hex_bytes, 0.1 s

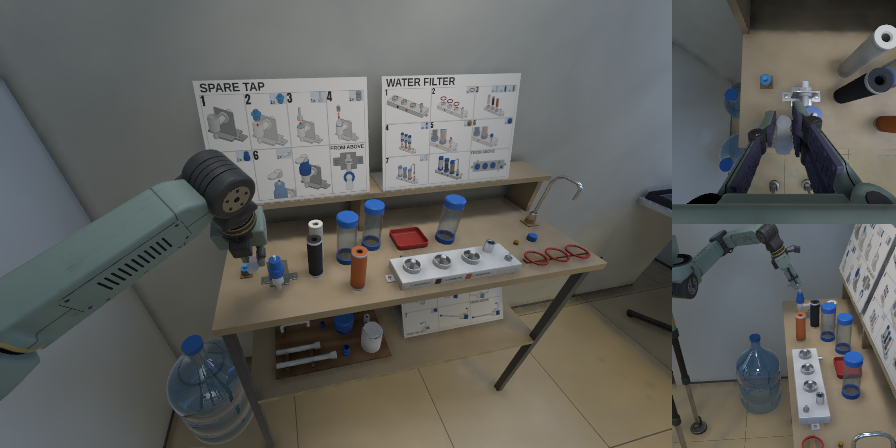R -177 376 431, -9 89 44, 98 0 21, 20. Base. Camera 518, 0 57 82, 100 0 0

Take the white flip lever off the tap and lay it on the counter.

76676E8DD800800800FEF800800800
